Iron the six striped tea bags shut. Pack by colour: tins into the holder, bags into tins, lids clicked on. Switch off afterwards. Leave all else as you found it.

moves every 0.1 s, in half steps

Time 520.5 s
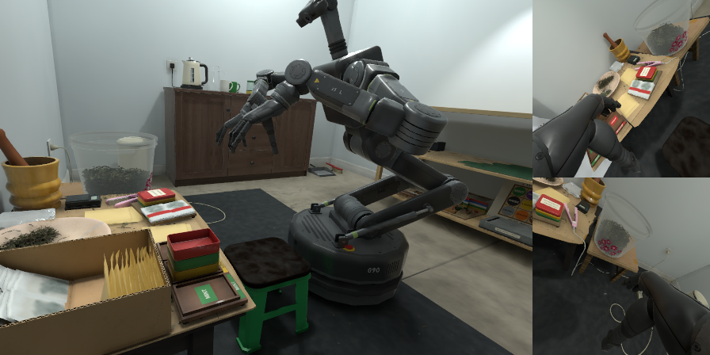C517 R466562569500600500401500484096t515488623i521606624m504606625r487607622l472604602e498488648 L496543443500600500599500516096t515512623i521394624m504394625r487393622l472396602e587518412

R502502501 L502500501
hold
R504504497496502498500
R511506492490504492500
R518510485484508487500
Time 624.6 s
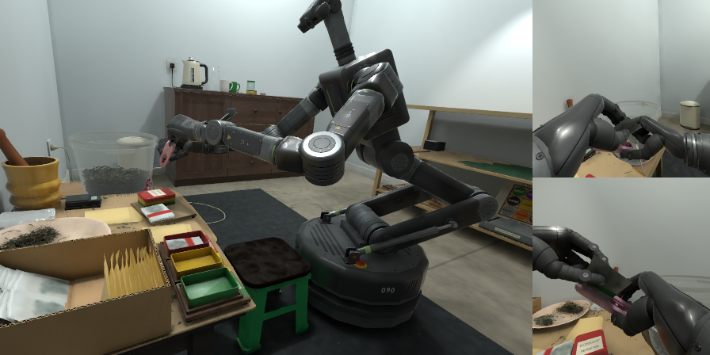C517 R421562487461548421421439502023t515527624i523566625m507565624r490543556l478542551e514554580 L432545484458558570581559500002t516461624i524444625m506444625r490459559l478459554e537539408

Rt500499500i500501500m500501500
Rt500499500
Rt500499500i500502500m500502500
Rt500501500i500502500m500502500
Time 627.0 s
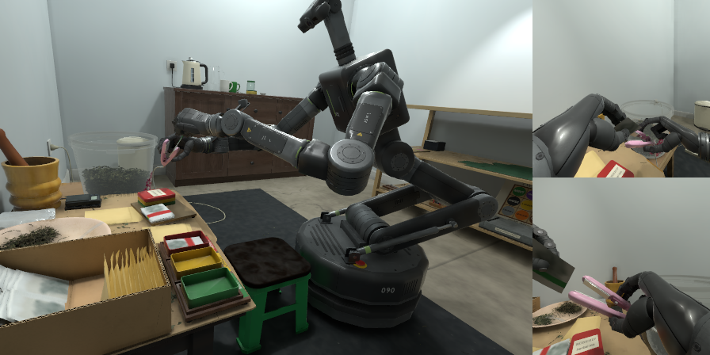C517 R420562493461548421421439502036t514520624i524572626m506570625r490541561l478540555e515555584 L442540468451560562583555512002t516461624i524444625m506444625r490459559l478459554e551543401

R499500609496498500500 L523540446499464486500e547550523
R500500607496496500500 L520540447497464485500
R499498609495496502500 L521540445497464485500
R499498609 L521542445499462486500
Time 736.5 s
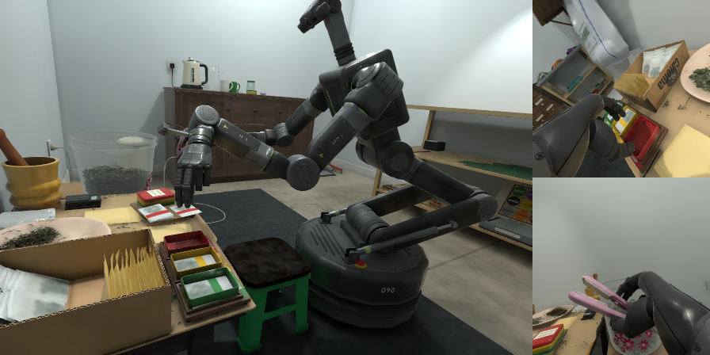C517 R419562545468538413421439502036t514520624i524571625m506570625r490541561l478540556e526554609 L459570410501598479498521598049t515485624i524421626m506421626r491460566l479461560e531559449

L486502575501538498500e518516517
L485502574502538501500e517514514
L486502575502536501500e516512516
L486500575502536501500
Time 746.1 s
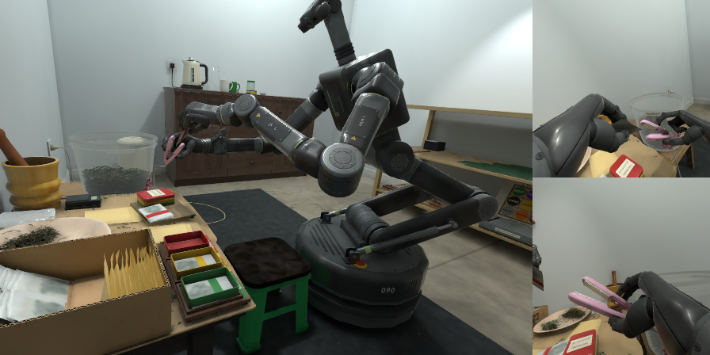C517 R420562499468538413421439502036t514520624i524571625m506570625r490541561l478540556e519558585 L443536473447569549583555511002t515463623i524447625m506444625r490458559l478460554e547545405

R503500420 L502470517515530506500
R504500438 L504476514513524505500
R504500459 L501486510510516503500
R502502480 L502492505
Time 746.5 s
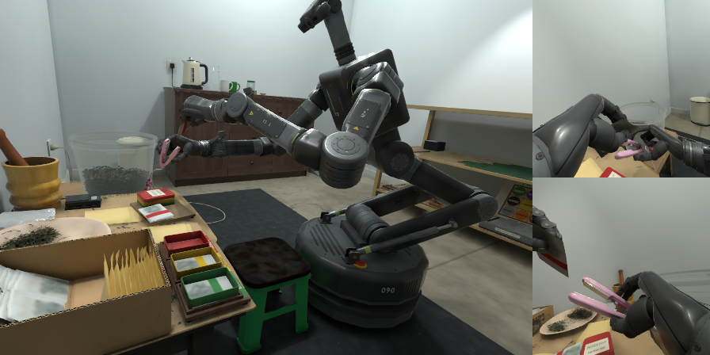C517 R421562487468538413421439502036t514520624i524571625m506570625r490541561l478540556e518558574 L444531476454563562582557503002t515463623i524447625m506444625r490458559l478460554e546537400

R500500496
hold
hold
hold
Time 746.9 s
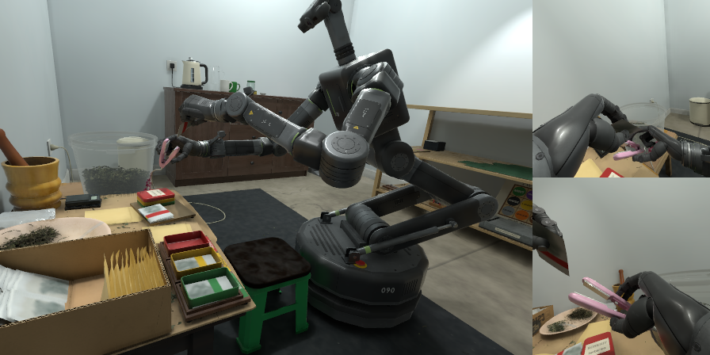C517 R421562487468538413421439502036t514520624i524571625m506570625r490541561l478540556e518558573 L444531476454563562582557503002t515463623i524447625m506444625r490458559l478460554e546537400

hold
hold
hold
hold
hold
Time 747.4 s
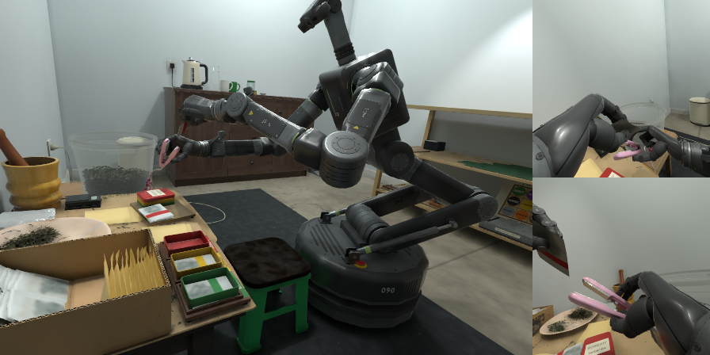C517 R421562487468538413421439502036t514520624i524571625m506570625r490541561l478540556e518558573 L444531476454563562582557503002t515463623i524447625m506444625r490458559l478460554e546537400

hold
hold
R502500501499500502500
hold
hold
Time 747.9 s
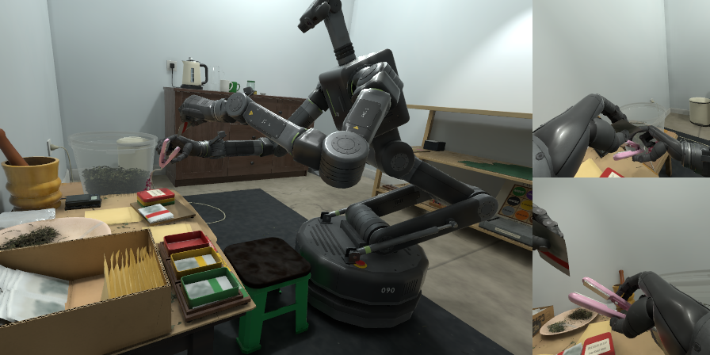C517 R421562487468538413421439503036t514520624i524571625m506570625r490541561l478540556e518559573 L444531476454563562582557503002t515463623i524447625m506444625r490458559l478460554e546537400

hold
hold
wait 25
L492516502501492503500
L482530504502482505500
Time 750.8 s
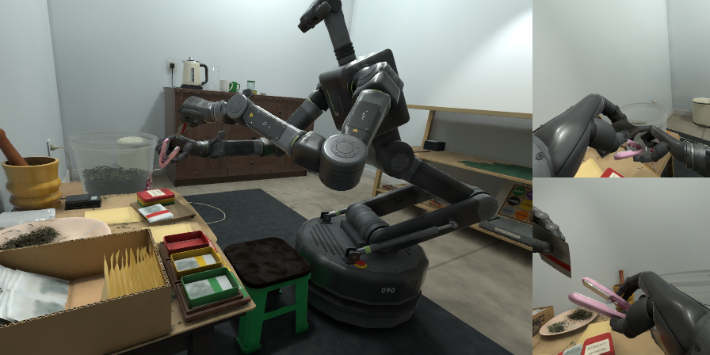C517 R421562487468538413421439503036t514520624i524571625m506570625r490541561l478540556e518559573 L442533476450563560581558507002t515463623i524447625m506444625r490458559l478460554e546539401

L480536507502480505500
L481532510500482504500
L483526514
L486524517
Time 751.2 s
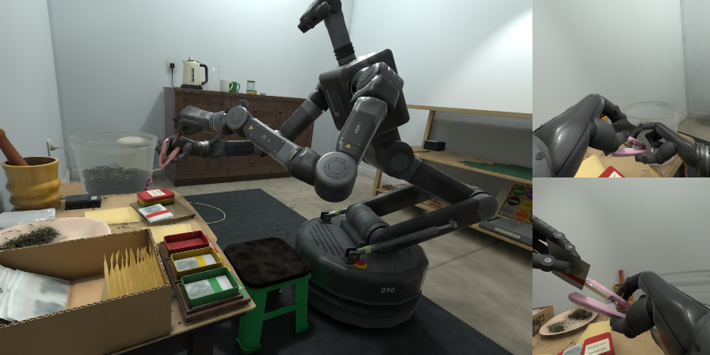C517 R421562487468538413421439503036t514520624i524571625m506570625r490541561l478540556e518559573 L438539478443561555579560515002t515463623i524447625m506444625r490458559l478460554e546551412

L487522520
L486522522
L486522522
L486520522
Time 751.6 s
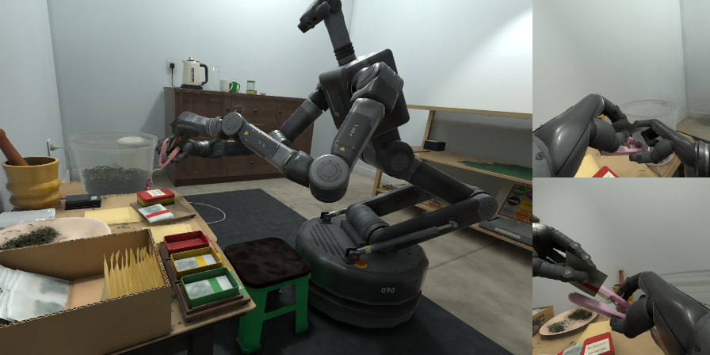C517 R421562487468538413421439503036t514520624i524571625m506570625r490541561l478540556e518559573 L434544482443561555579560515002t515463623i524447625m506444625r490458559l478460554e544553417

L488520521
L488520521
L491518516
L494510511
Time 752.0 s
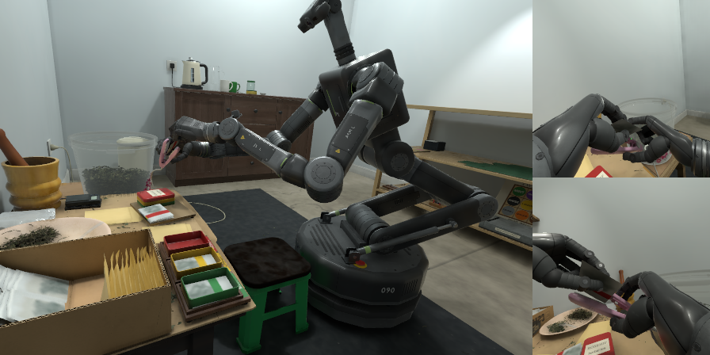C517 R421562487468538413421439503036t514520624i524571625m506570625r490541561l478540556e518559573 L432547486443561555579560515002t515463623i524447625m506444625r490458559l478460554e542555422

L497504505
hold
hold
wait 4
Rt500509499i500497500m500497500
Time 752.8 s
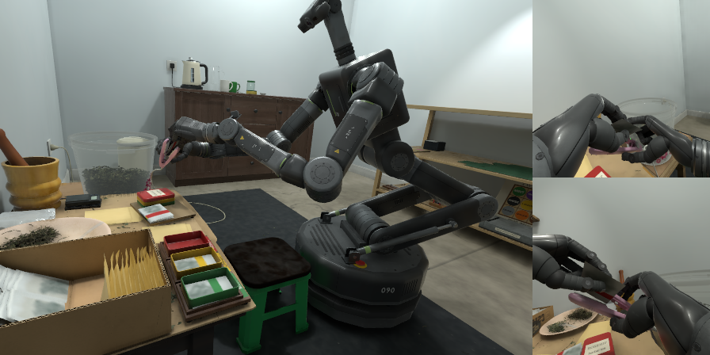C517 R421562487468538413421439503036t514520624i524571625m506570625r490541561l478540556e518559573 L431548486443561555579560515002t515463623i524447625m506444625r490458559l478460554e542556423

Rt501520496i499492499m500492498
Rt502531490i498486496m500487495r500500498l501501498
Rt503532488i498484495m499485493r500501497
Rt503530488i498483495m499483493l501501498
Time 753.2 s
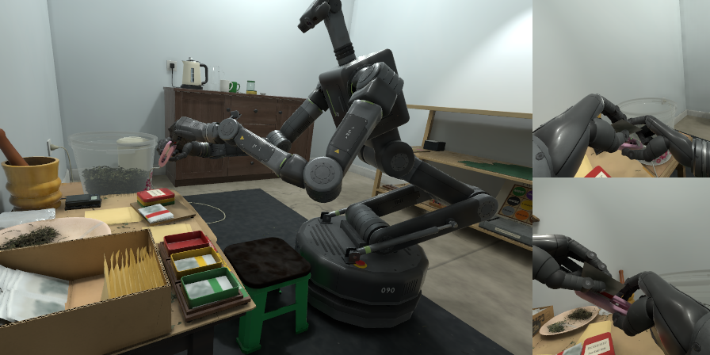C517 R421562487468538413421439503023t513528623i523567624m506567624r490542559l479541554e518559573 L431548486443561555579560515002t515463623i524447625m506444625r490458559l478460554e542556423

Rt504529489r500501497l500501498
hold
Rt504530488i499485495m499484494l500501498
hold
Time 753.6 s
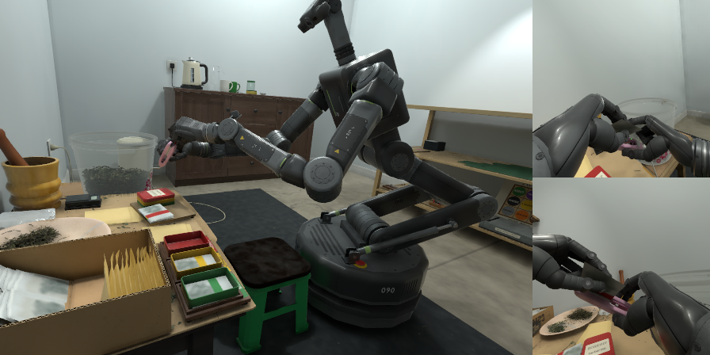C517 R421562487468538413421439503023t513527624i524565625m506566624r490542557l478542552e518559573 L431548486443561555579560515002t515463623i524447625m506444625r490458559l478460554e542556423

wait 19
Rt505531488r500501499
hold
hold
hold
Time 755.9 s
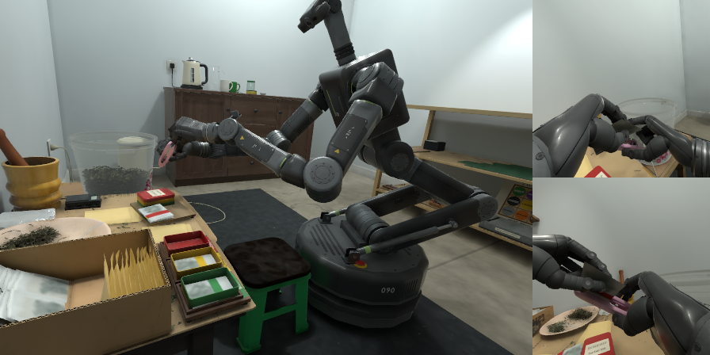C517 R421562487468538413421439503023t513527624i524565625m506566624r490543556l478542551e518559573 L431548486443561555579560515002t515463623i524447625m506444625r490458559l478460554e542556423

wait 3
Rt504527490i498488496m500487495
Rt502512497i499495499m500494498
Rt500499500i500501500m499500500
Rt500499500m499501500
Rt500499500i500502500m500502500
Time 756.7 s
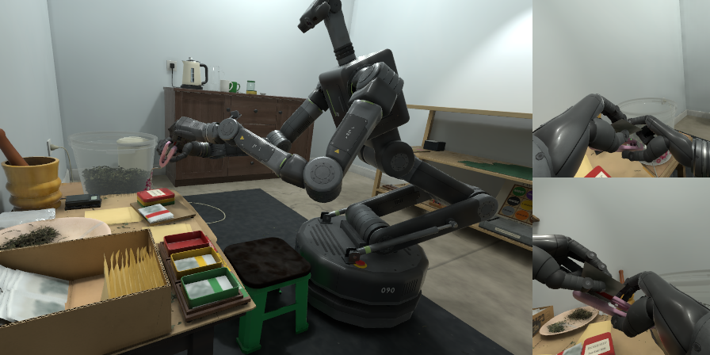C517 R421562487468538413421439503031t512522624i524568625m506567625r490543556l478542551e518559573 L431548486443561555579560515002t515463623i524447625m506444625r490458559l478460554e542556423

Rt500500499i500502500m500502500
Rt501501499i500502499m500502499
Rm500502499
Rt501504499
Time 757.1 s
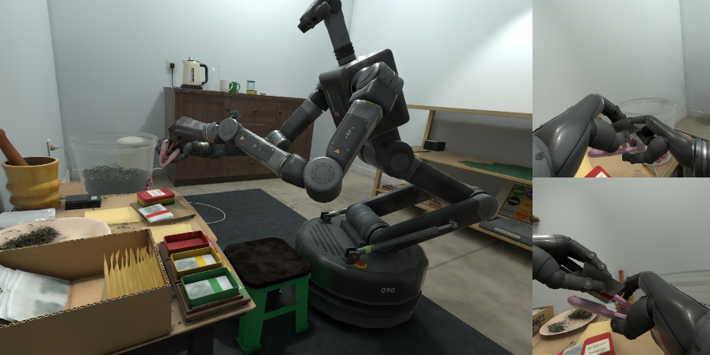C517 R421562487468538413421439503038t512519624i524572625m506571624r490543556l478542551e518559573 L431548486443561555579560515002t515463623i524447625m506444625r490458559l478460554e542556423

Rt503505500i499500500r500497510l501497508
Rt503506500i499498501m500498501r500497508l501497507
Rr500499505l500499504
Rt501505500i500496500m500498500r500501499
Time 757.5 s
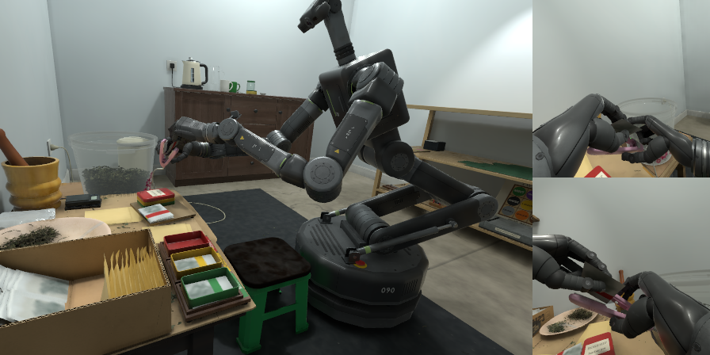C517 R421562487468538413421439503038t514520624i523573626m506571625r490541563l479540557e518559573 L431548486443561555579560515002t515463623i524447625m506444625r490458559l478460554e542556423

Rt500505499l500501498
hold
hold
hold
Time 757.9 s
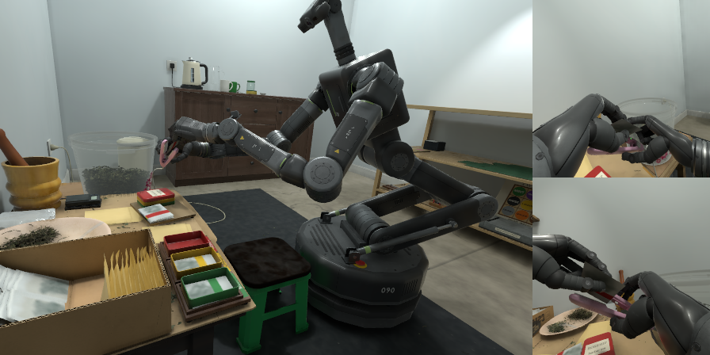C517 R421562487468538413421439503037t514520624i524572626m506571625r490541562l479540556e518559573 L431548486443561555579560515002t515463623i524447625m506444625r490458559l478460554e542556423

L512486486
Rt499504500r499500499l500500499 L524470470502498501500
L529464464e515480456
L528468465e515478456
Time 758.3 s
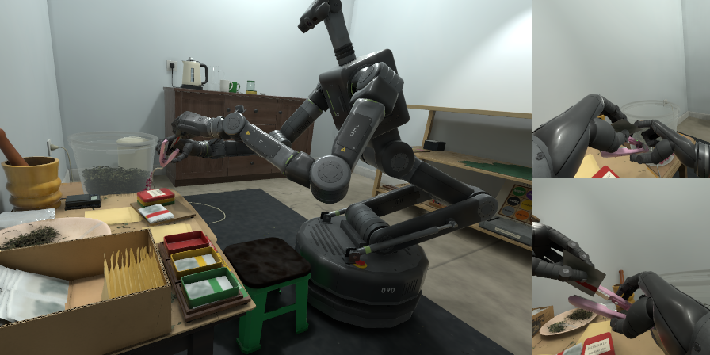C517 R421562487468538413421439503037t512519624i524572625m506571625r490541561l478540555e518559573 L436542480442561555578560516002t515463623i524447625m506444625r490458559l478460554e545554417

L525478463499494497500e518488471
R501500507 L522494464499486493500e521504491
R500500546500498500500 L518514464500476488500e521520512
R500500587 L513530464499470486500
